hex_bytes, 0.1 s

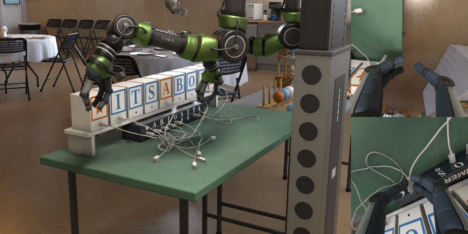R 126 427 2037, -20 97 15, -86 -10 -50, 5, tips 0 -11 145, 12 10 146, -12 14 146. L -242 306 1416, -22 97 14, -53 1 -85, 21, tips 0 19 146, 12 -19 146, -12 -19 146. Base. Camera 1328, 0 24 97, 100 1 0

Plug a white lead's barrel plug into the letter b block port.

7488637F77E787E677FFF800800800800800800800800800800800800800800800D4E800800800800800800800800800800800800
